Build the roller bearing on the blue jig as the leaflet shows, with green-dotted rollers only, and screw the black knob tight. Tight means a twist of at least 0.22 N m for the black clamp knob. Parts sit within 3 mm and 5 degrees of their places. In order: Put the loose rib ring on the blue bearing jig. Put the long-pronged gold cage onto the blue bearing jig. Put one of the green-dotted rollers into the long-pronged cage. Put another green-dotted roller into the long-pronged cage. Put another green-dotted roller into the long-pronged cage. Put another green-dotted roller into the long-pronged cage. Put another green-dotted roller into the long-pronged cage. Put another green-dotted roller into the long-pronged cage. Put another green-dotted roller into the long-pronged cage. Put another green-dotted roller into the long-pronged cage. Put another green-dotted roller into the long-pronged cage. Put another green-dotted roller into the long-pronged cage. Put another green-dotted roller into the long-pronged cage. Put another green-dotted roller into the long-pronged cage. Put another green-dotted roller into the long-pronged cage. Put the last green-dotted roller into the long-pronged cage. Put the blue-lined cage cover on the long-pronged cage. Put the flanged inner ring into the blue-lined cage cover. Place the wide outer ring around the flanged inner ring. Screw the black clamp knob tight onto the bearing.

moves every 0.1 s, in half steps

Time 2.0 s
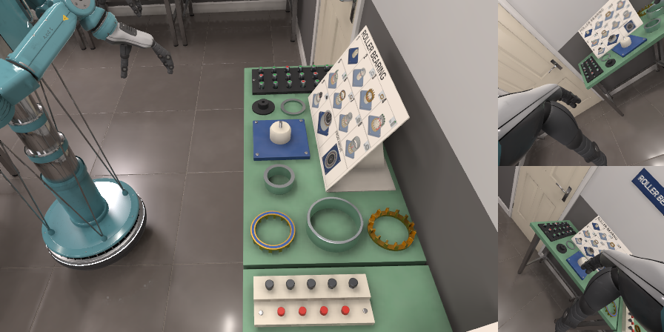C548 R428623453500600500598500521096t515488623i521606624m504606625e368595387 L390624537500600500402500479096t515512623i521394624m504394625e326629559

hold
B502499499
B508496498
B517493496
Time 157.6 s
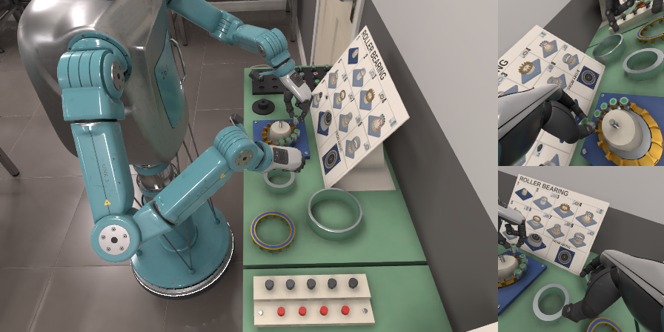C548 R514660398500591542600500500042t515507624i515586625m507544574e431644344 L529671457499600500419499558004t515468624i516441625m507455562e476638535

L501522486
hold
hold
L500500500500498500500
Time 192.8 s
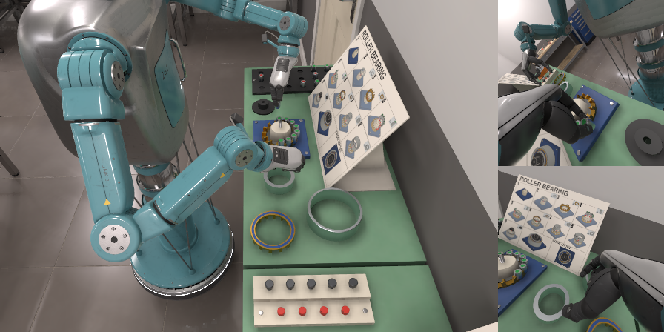C548 R514660398500591542600500500042t515507624i515586625m507544574e431644344 L515669474500600501531499595004t516467624i516441625m507455563e478625550

L469508423499520501500
L480522451499512501500
L491524478
L498514494
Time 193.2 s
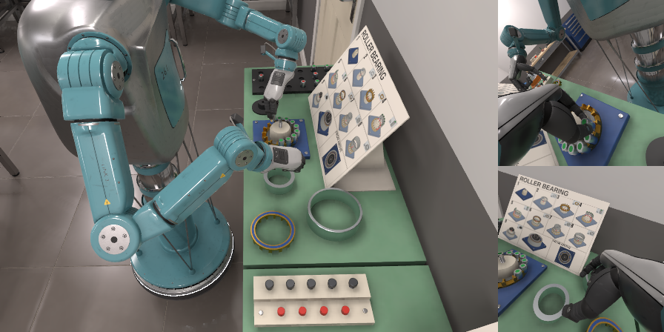C548 R514660398500591542600500500042t515507624i515586625m507544574e430644344 L511673465499600501538500593004t516467624i516441625m507455563e481628542

hold
L500500500
hold
hold
L500500500
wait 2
L500504500
L500508500
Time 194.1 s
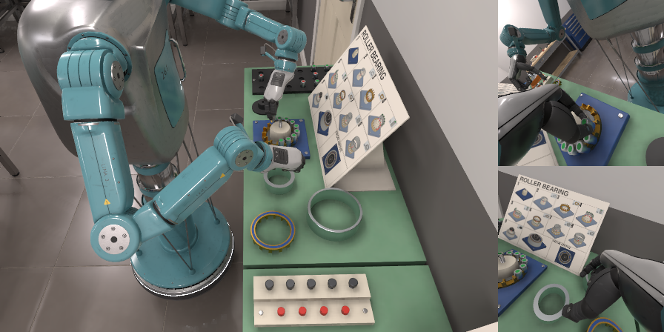C548 R514660398500591542600500500042t515507624i515586625m507544574e430644344 L511673465499600500537500593004t516467624i516441625m507455563e481628542

L500514500
L500516500
L500520500
L500522500
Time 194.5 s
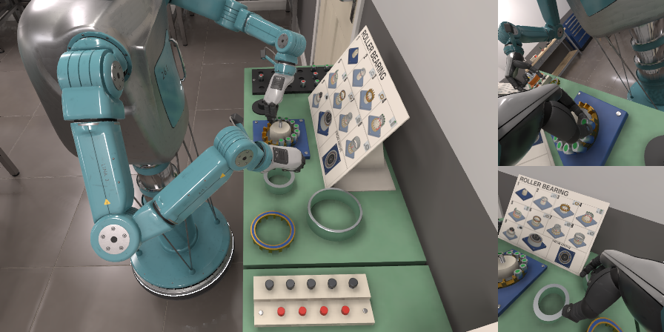C548 R514660398500591542600500500042t515507624i515586625m507544574e430644344 L511677465499600500538500593004t516467624i516441625m507455563e480629541

L500516500
hold
hold
Lt502481494i504519493
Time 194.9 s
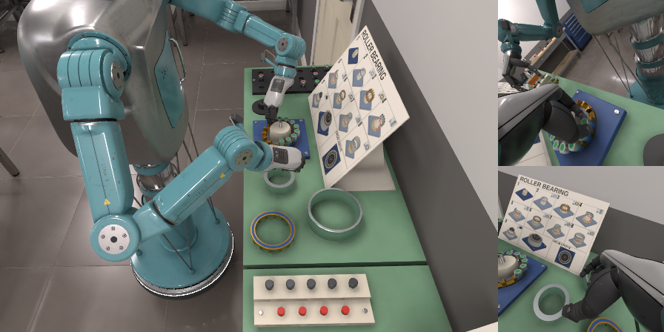C548 R514660398500591542600500500042t515507624i515586625m507544574e430644344 L511678465499600500538500593004t516467624i516441625m507455563e480630541

Lt500493498i501507498
Lt500501500i499500500
Lt500501500i498499500
Lt500501500i499498500
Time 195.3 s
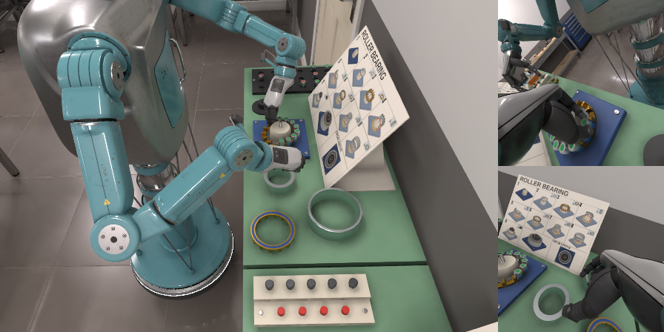C548 R514660398500591542600500500042t515507624i515586625m507544574e430644344 L511679465499600500538500593008t515470624i515439626m507455563e480630541

Lt501501500i500498500
Lt500504500i500495500m500500502
Lt500505500
Lt500502500m500501507
Lm499501504
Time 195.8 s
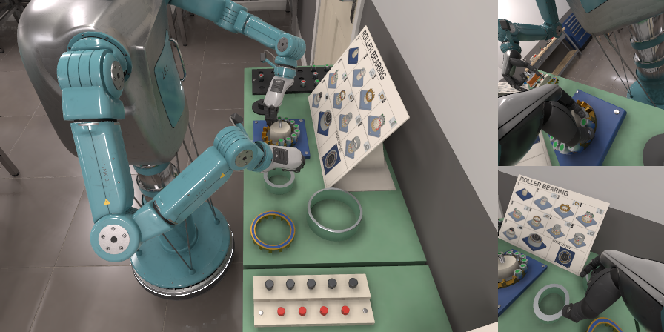C548 R514660398500591542600500500042t515507624i515586625m507544574e430644344 L511679465499600500538500593014t515474624i515434626m507456566e480630541

L500496500t500499500m500502505
L500480500m500501504
L503462503t500502500i500498500
L516460518501492499500t500504500i500496500m500500502
